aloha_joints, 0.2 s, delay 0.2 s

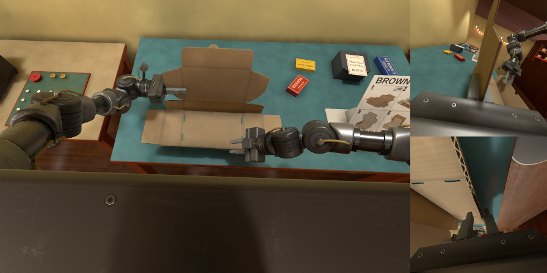R joints 44 44 -94 114 -20 -25 30, 371 -94 65, 20 64 -74, -97 2 -24, 25. L joints 50 22 -103 40 36 70 -93, 567 100 137, -1 -100 0, -99 1 14, 2. Torso joints 874. Base. Camera 110 2 746, 40 1 -92, 3 -100 0
[0.869, 0.386, -1.801, 0.698, 0.629, 1.217, -1.621, 0.02, 0.773, 0.770, -1.649, 1.996, -0.344, -0.441, 0.520, 0.22, 0.874, 0.000, 0.000, 0.000]

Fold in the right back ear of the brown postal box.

[0.868, 0.385, -1.802, 0.698, 0.631, 1.216, -1.623, 0.00, 0.780, 0.818, -1.644, 2.053, -0.350, -0.450, 0.521, 0.22, 0.874, 0.000, 0.000, 0.000]
